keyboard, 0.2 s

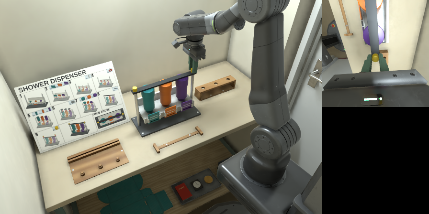R 123 668 990, 0 100 0, -45 0 89, 19. Base. Camera 907, -2 67 74, 100 3 0

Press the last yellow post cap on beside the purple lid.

> f4 x19
